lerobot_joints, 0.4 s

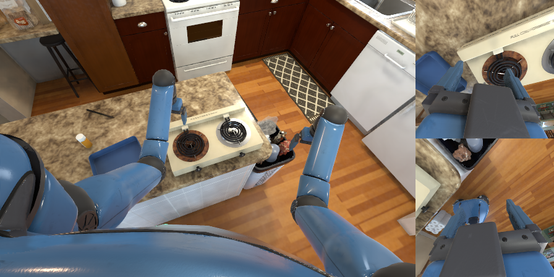R joints 11 23 87 0 -111 -11, 559 -307 156, 0 0 -100, 0 -100 0, 94. L joints 7 26 88 0 -114 -7, 574 278 184, 0 0 -100, 0 -100 0, 94. Torso joints 845. Base. Camera 97 14 866, 51 11 -85, 21 -98 0
{"right_j1.pos": 10.7, "right_j2.pos": 23.4, "right_j3.pos": 87.4, "right_j4.pos": 0.0, "right_j5.pos": -110.8, "right_j6.pos": -10.7, "right_grip.pos": 100, "left_j1.pos": 7.2, "left_j2.pos": 26.3, "left_j3.pos": 88.0, "left_j4.pos": 0.0, "left_j5.pos": -114.3, "left_j6.pos": -7.2, "left_grip.pos": 100, "t1.pos": 845.0, "forward.pos": 0.0, "left.pos": 0.0, "turn_left.pos": 0.0}

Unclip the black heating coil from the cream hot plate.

{"right_j1.pos": 6.8, "right_j2.pos": 21.6, "right_j3.pos": 90.2, "right_j4.pos": 0.0, "right_j5.pos": -111.8, "right_j6.pos": -15.4, "right_grip.pos": 74, "left_j1.pos": 7.5, "left_j2.pos": 25.5, "left_j3.pos": 88.9, "left_j4.pos": 0.0, "left_j5.pos": -114.0, "left_j6.pos": -7.0, "left_grip.pos": 57, "t1.pos": 845.0, "forward.pos": 0.0, "left.pos": 0.1, "turn_left.pos": 0.0}
